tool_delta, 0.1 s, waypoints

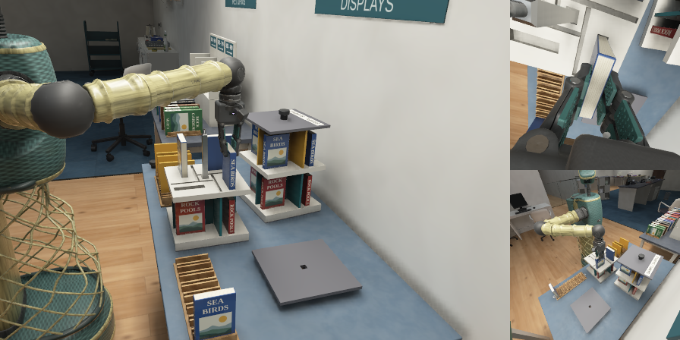R -64 412 1134, 0 100 0, 95 0 31, 20. Base. Camera 725, 1 39 92, 100 -4 0

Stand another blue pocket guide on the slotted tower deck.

R500500501501500500510 B500500500
